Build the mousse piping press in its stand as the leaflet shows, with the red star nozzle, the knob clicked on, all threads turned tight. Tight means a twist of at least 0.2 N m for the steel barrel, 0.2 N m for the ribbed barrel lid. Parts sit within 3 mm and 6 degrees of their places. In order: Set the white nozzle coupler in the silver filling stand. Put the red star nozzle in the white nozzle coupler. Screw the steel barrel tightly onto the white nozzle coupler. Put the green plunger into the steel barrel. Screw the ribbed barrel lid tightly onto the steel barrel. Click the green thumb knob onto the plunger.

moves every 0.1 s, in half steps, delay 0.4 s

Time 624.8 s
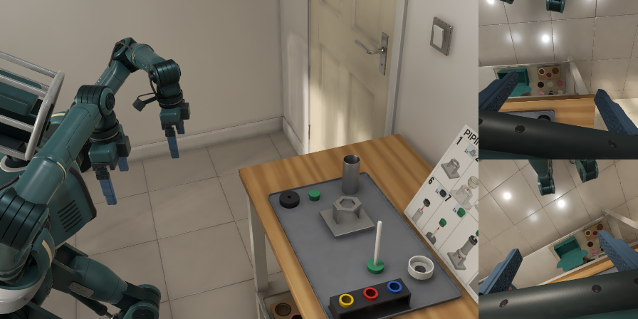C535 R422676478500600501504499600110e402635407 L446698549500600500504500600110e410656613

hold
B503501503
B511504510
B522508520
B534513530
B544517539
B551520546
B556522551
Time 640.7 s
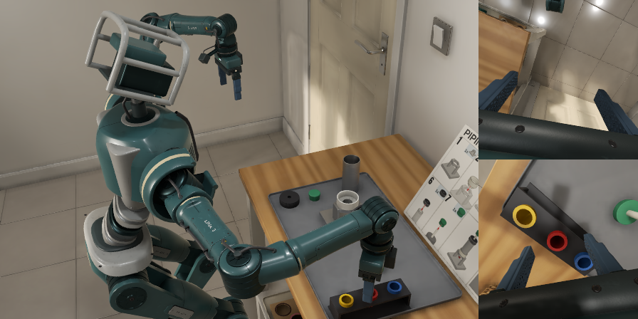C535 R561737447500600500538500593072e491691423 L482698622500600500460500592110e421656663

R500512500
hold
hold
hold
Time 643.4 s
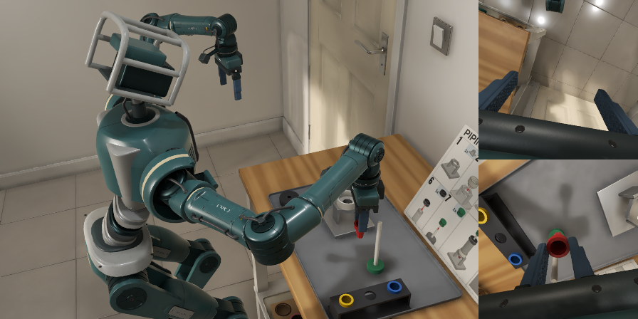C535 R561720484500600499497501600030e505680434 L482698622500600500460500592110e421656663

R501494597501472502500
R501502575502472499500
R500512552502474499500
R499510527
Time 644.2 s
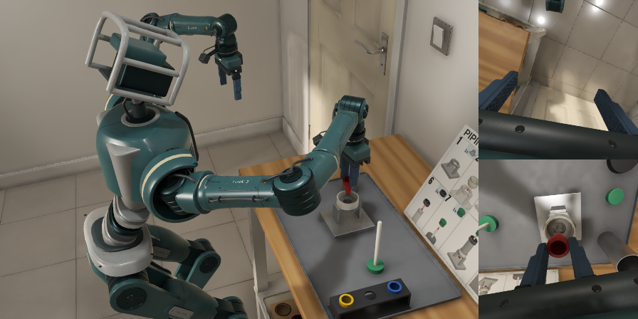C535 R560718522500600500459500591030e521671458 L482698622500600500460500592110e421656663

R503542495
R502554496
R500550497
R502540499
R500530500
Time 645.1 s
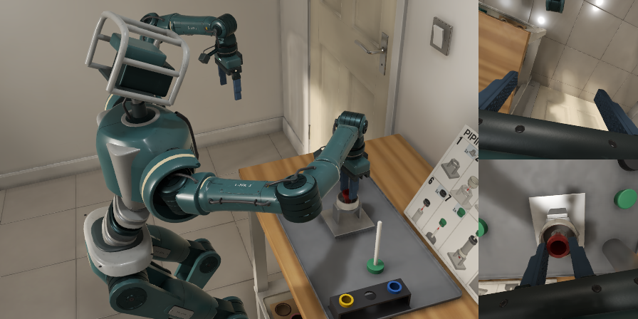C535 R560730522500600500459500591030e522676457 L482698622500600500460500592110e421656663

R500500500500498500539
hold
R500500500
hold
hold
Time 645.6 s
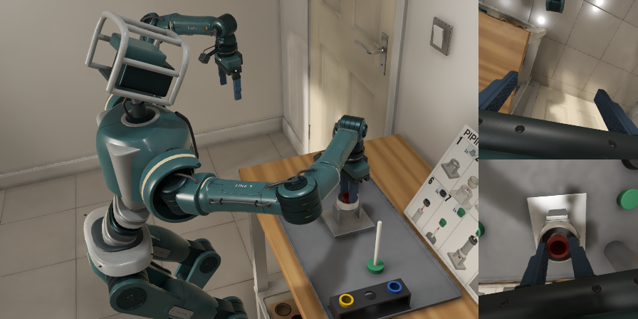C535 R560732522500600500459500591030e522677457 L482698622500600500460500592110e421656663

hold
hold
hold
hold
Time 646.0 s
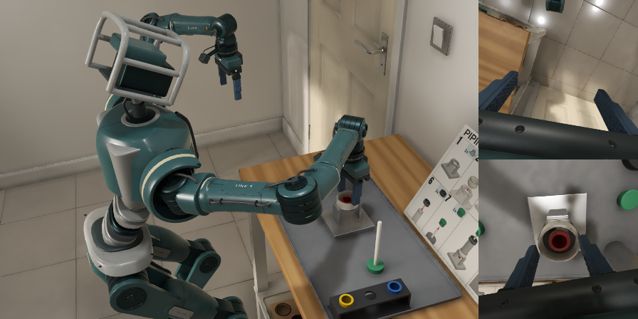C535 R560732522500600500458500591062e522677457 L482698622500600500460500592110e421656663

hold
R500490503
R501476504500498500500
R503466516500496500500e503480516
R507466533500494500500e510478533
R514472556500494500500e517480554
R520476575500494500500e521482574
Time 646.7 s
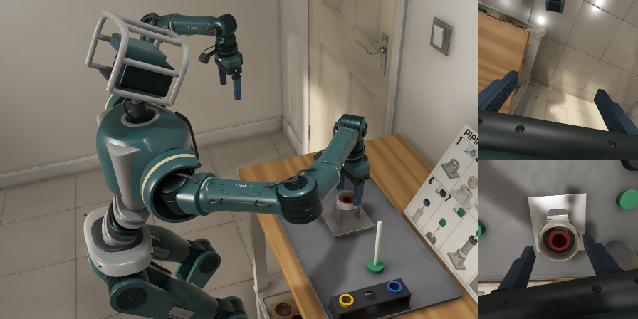C535 R560731522500600500458500591069e522677457 L482698622500600500460500592110e421656663

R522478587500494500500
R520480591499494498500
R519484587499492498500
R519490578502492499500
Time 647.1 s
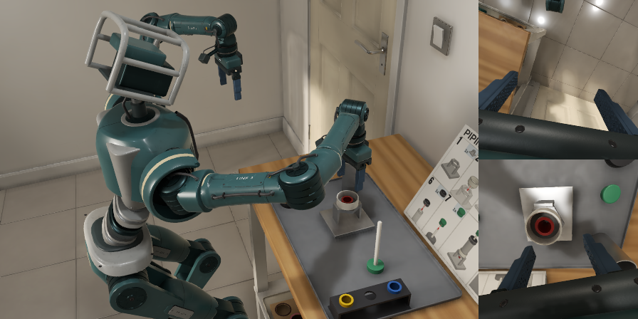C535 R563724531500600500455500589069e524673464 L482698622500600500460500592110e421656663

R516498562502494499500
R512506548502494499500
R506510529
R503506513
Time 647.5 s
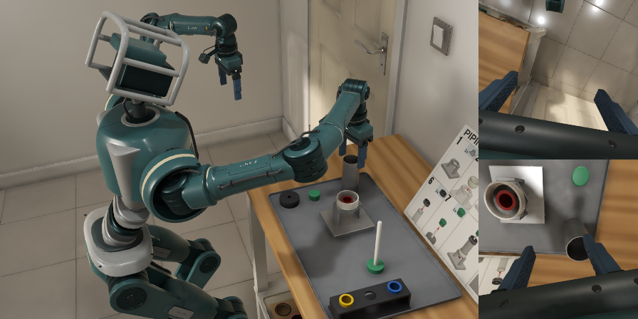C535 R567720549500600499450501587069e528670483 L482698622500600500460500592110e421656663

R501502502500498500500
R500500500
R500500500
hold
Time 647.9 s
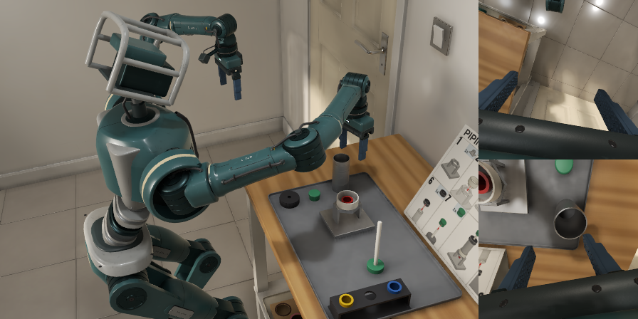C535 R569722558500600500447500585069e529671495 L482698622500600500460500592110e421656663

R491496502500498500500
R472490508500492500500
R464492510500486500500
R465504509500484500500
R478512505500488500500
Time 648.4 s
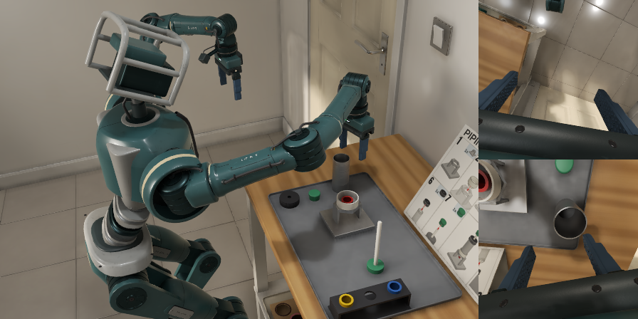C535 R569722558500600500446500584069e529671495 L482698622500600500460500592110e421656663

hold
hold
hold
R500520500
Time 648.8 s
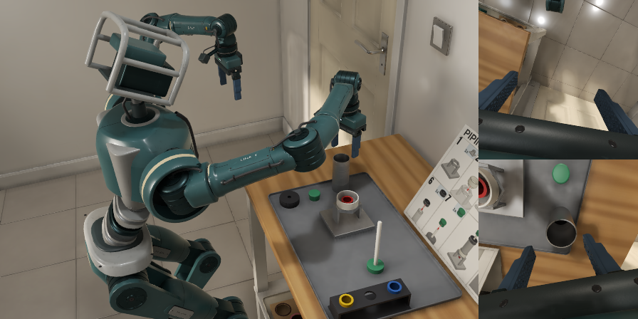C535 R563721560500600500439500580069e529670493 L482698622500600500460500592110e421656663

R500540500
R500552500
R500550500
R500542500
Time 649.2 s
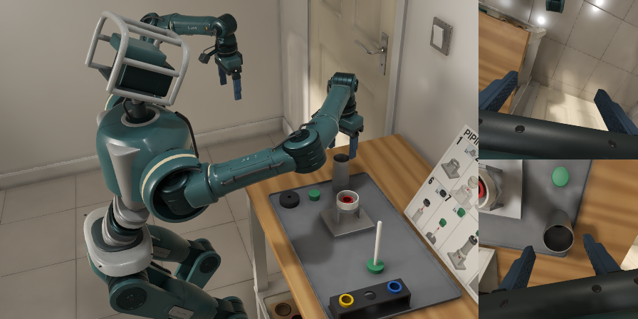C535 R562722560500600500438500578069e529671493 L482698622500600500460500592110e421656663

R500534500e502508499
R500520500
hold
hold
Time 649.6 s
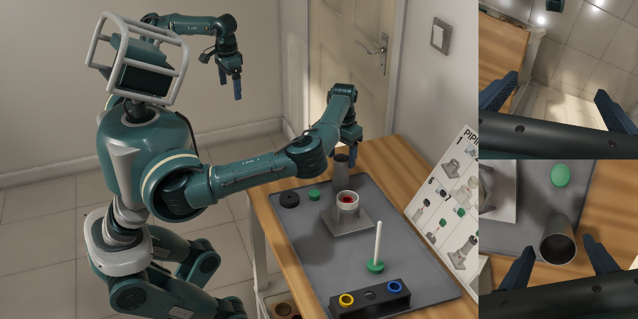C535 R561731560500600500438500578069e530675492 L482698622500600500460500592110e421656663

R500498500500500500475
hold
hold
R500500500
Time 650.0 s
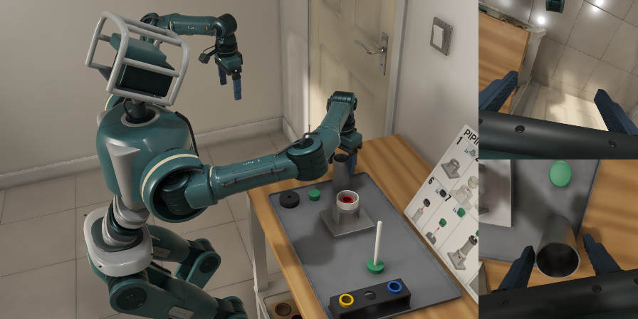C535 R561736560500600500438500578069e530676492 L482698622500600500460500592110e421656663

hold
hold
R500496500500500500493
R500474500500500500504
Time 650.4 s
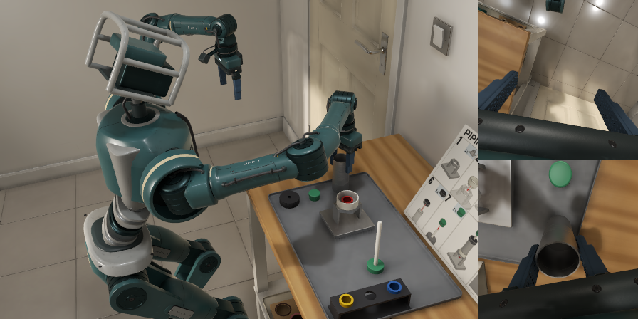C535 R561735560500600500438500578050e530676492 L482698622500600500460500592110e421656663

R500446497
R498418486
R497404469
R497406447500502500500
R496420427
R496442409
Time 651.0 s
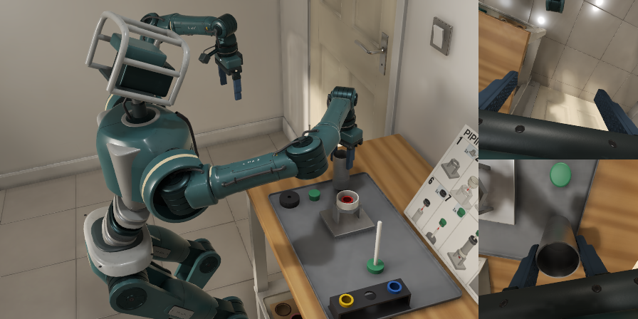C535 R561730560500600500438500578050e530674492 L482698622500600500460500592110e421656663

R495458399e480486415
R496472400e478494416
R496480409500502503500e477502424
R497494429e483508443
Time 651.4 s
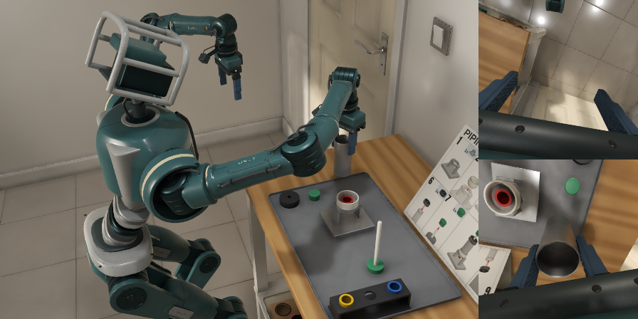C535 R561712550501600500438500579050e527667483 L482698622500600500460500592110e421656663

R498504449e486510459
R499506474
hold
hold
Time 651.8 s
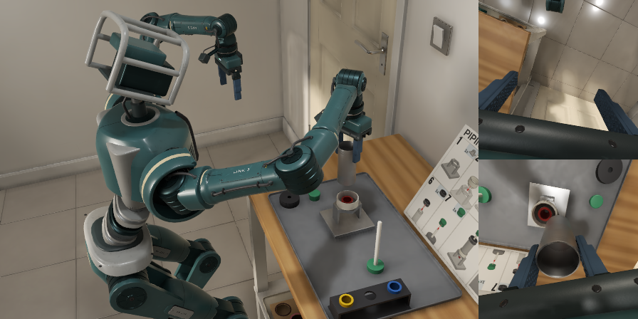C535 R560705529500600500439500579050e523665466 L482698622500600500460500592110e421656664

hold
hold
R502516499
R503532500
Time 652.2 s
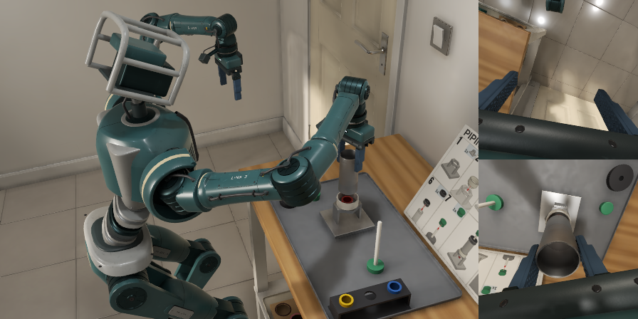C535 R560706522500600500439500579050e521667461 L482698622500600500460500592110e421656664

R503534500
R500524500
R500516500
R500514500
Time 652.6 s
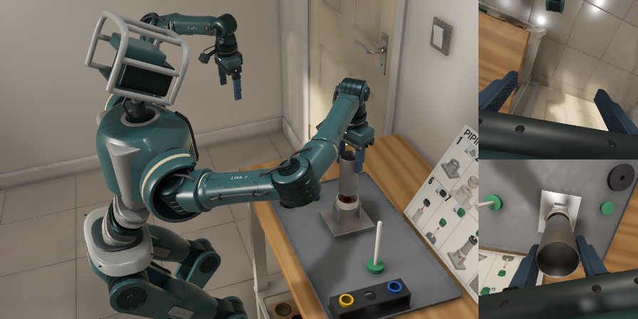C535 R560708522500600500439500579050e521667461 L482698622500600500460500592110e421656663

R500516500
R500516500
hold
R500504500
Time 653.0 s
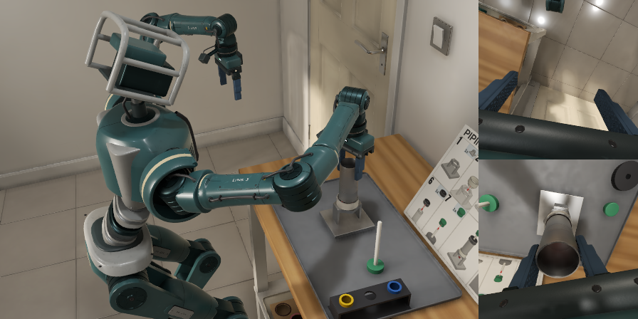C535 R560713522500600500439500579050e522670460 L482698622500600500460500592110e421656663

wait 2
R502504499500546500500
R502504499499594498500e496492498
R502504499499614498500
R500504500499614498500
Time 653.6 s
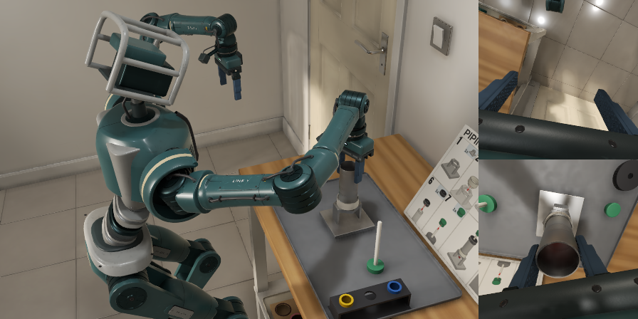C535 R560715522500600500439500579050e522671459 L482698622500600500460500592110e421656663

R500504500499616498500e497490500
R500504500499616498500
R500504500499616498500
R502504499499616498500e496490501
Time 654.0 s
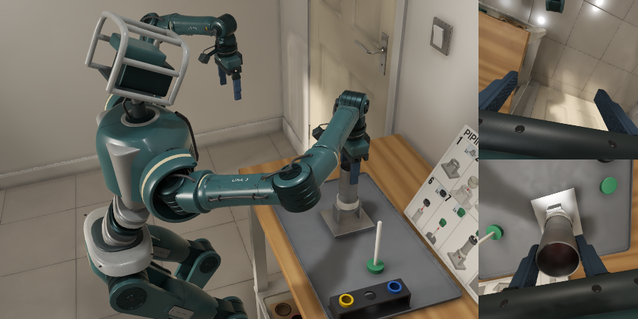C535 R560715522500600500487500599050e521670459 L482698622500600500460500592110e421656663

R502504499499616498500
R500504500499616498500
R501504502499616498500
R503504500499616498500e496486501
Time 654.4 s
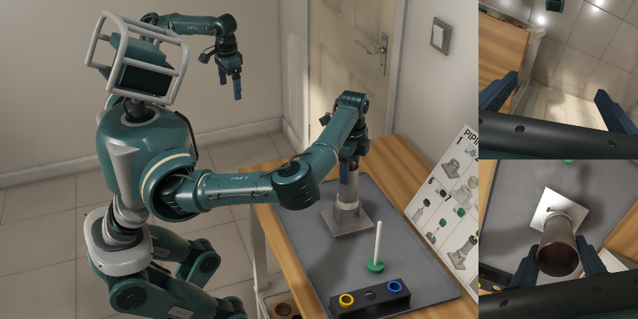C535 R560715522500600500565500576050e521668459 L482698622500600500460500592110e421656664

R503504500499616498500
R503504500499614498500
R503504500499614498500
R503504500500616497500e494484502
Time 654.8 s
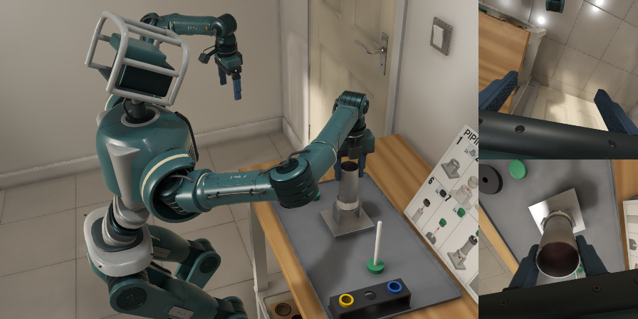C535 R560715522500600500600500503050e520666459 L482698622500600500460500592110e421656663

R503504500499616496500
R503504500497616497500
R503504500499616498500
R503502500499616498500e494484505
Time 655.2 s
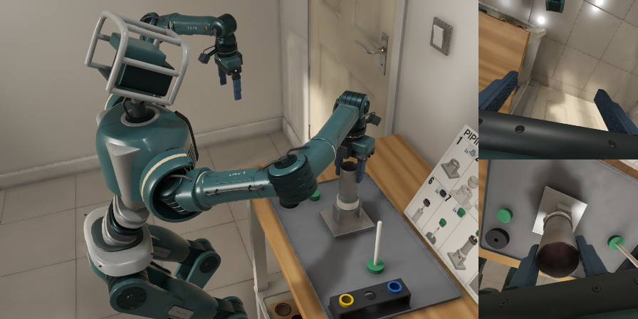C535 R560715522499600500569501428050e519664460 L482698622500600500460500592110e421656664

R503502500500616497500
R503502500500616497500
R503502500499614498500
R503502500499614498500e500500500
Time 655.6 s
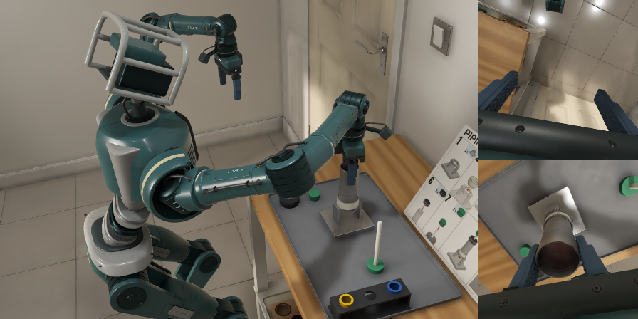C535 R560716523500600500493500400050e518661460 L482698622500600500460500592110e421656664

R504502499500614497500
R503502497500608497500
R504502499500570497500
hold
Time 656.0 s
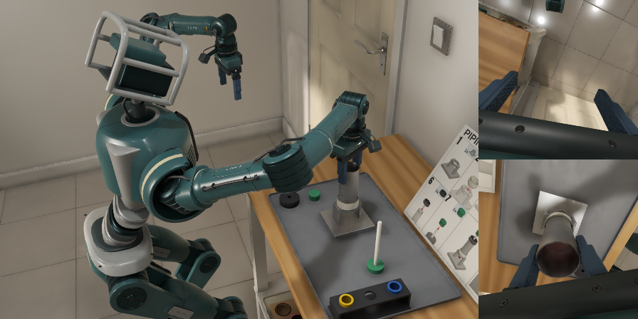C535 R560716523500600500421500439050e517658461 L482698622500600500460500592110e421656663

hold
hold
R503502500500500497512
hold
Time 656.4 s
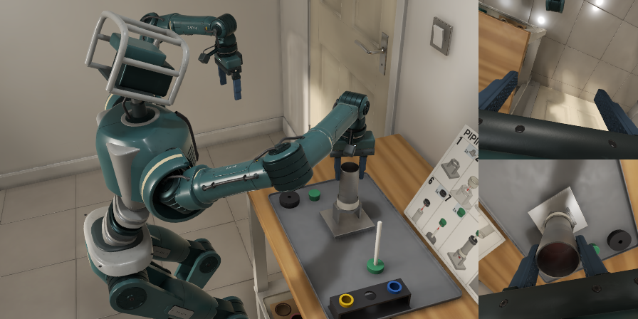C535 R560716522499600500400499505050e517658461 L482698622500600500460500592110e421656663

hold
hold
R500500500500474500500
R500500500500432500500
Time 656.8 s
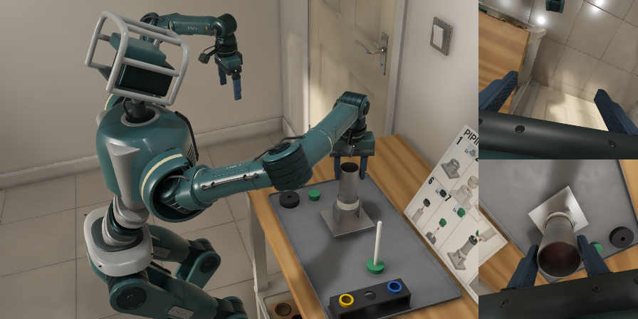C535 R560716522500600500400500507058e517658461 L482698622500600500460500592110e421656663

R500500500500400500500e503508497
R500500500498388501500
R500500500498386501500
R500500500500388503500
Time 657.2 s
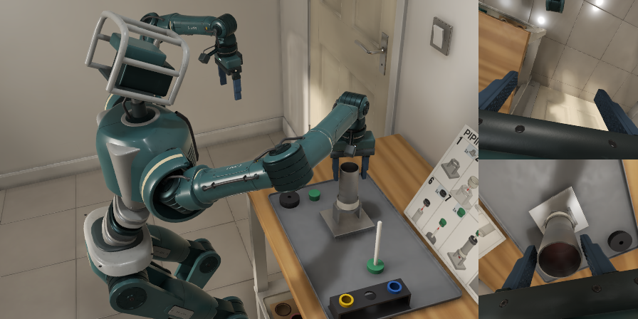C535 R560716522500600500400500493062e517658461 L482698622500600500460500592110e421656663

R500500500501388502500
R498500501500386500500e503510497
R500500500500386500500
R500500500500388500500
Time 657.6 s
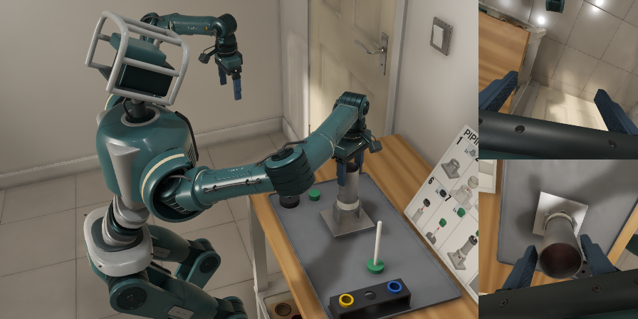C535 R561716522500600500435500424062e518661460 L482698622500600500460500592110e421656663

R499502498500388503500e503510497
R500500500498386501500
R500500500500386500500
R500500500501386502500
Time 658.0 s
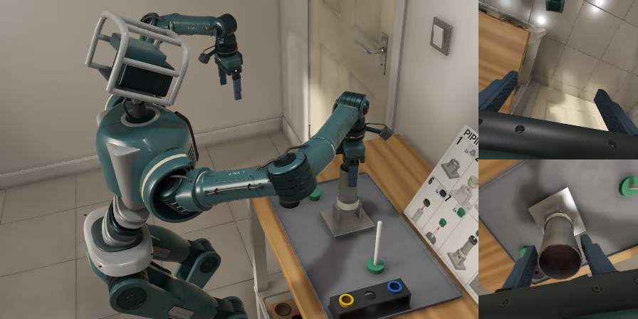C535 R561716522500600500512500401062e519663460 L482698622500600500460500592110e421656663

R500500500501388502500e502506499
R500500500500388500500
R498498501500388500500
R498500501498386501500
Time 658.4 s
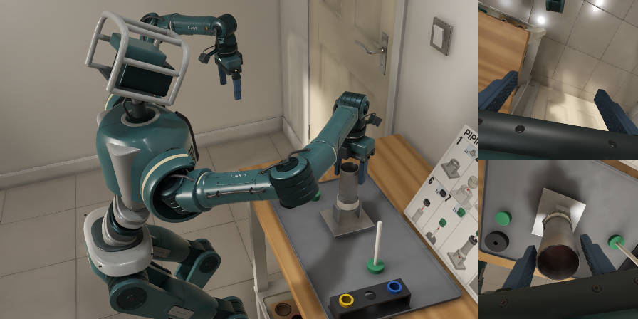C535 R560716522500600500581500442062e520666459 L482698622500600500460500592110e421656663

R500500500500412503500
R500500500500456500500
R500500500500488500500
hold
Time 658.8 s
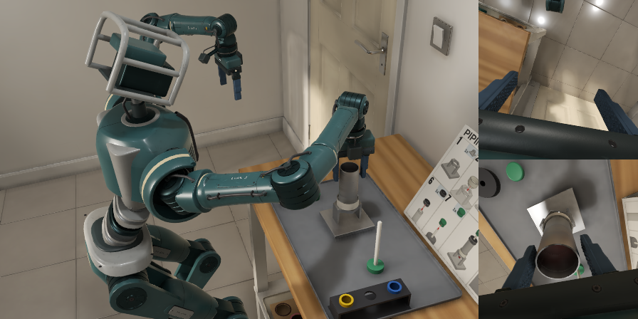C535 R560716522500600500598500519062e521668459 L482698622500600500460500592110e421656663

hold
R500500500500500500482
hold
hold
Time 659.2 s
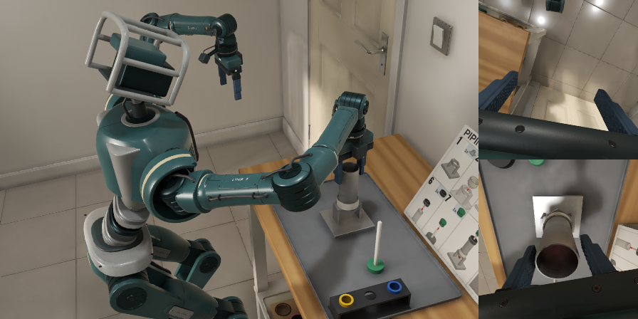C535 R560716522500600500588500548062e521669459 L482698622500600500460500592110e421656663

hold
hold
R502500499500500500494
R502502499500526500500e497492500
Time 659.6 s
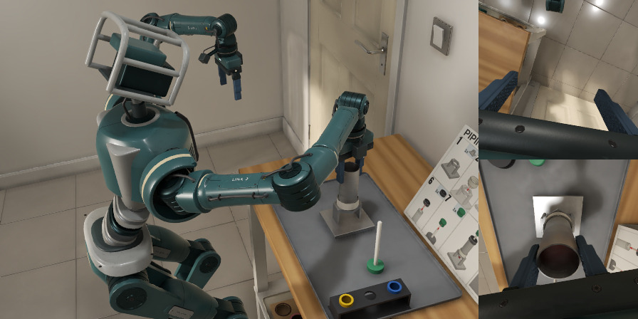C535 R560716522500600500588500548049e521669459 L482698622500600500460500592110e421656663

R500502500502570499500
R500502500499600498500
R500502500499610498500
R502502499499614498500e496488501
R502502499500614497500
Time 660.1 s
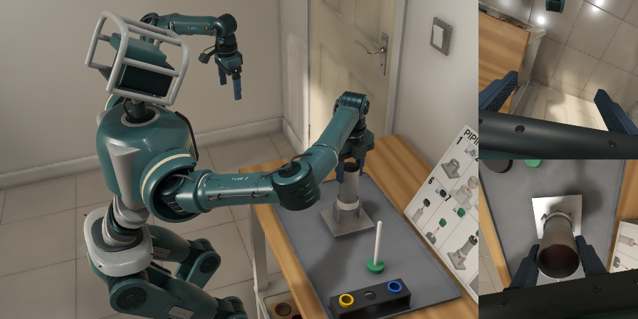C535 R560716522500600500593500536049e521669459 L482698622500600500460500592110e421656663

R502502499500612497500
R503502500499612498500
R503502500499614498500e496486501
R502502499500614497500
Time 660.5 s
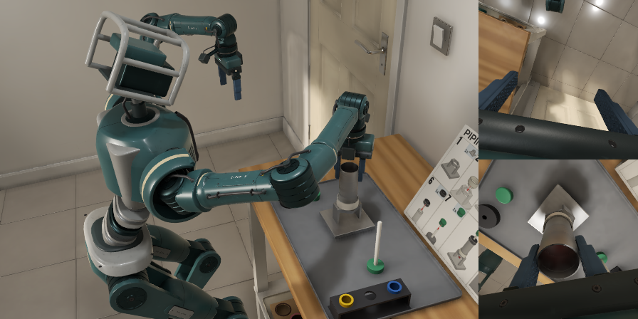C535 R560716522500600500590500457049e520667459 L482698622500600500460500592110e421656663

R502502499500614497500
R503502500499614498500e494486502
R501502502499612498500
R501502502497612497500
